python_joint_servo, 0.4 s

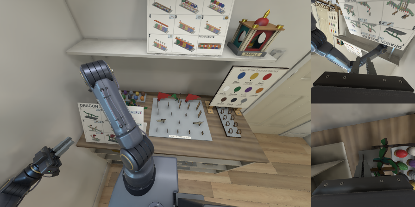R joints 32 32 -22 85 4 39 133, 409 -584 112, 16 -8 -98, -11 -99 6, 3. L joints -4 78 37 72 45 69 63, 398 -231 271, -56 -82 14, 82 -57 -8, 18. Torso joints 531. Base. Head -86 49. Camera -21 -79 761, 5 -65 -76, -100 -7 0
right.servo_j([0.563, 0.561, -0.377, 1.489, 0.070, 0.685, 2.327])
right.gripper.move(0.003)
left.servo_j([-0.072, 1.363, 0.645, 1.256, 0.782, 1.200, 1.102])
left.gripper.move(0.018)
torso.move(0.531)
base.move(0.000, 0.000, 0.000)
head.move(-1.499, 0.864)

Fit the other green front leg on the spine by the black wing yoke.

right.servo_j([0.585, 0.578, -0.362, 1.477, 0.088, 0.690, 2.309])
right.gripper.move(0.000)
head.move(-1.497, 0.863)
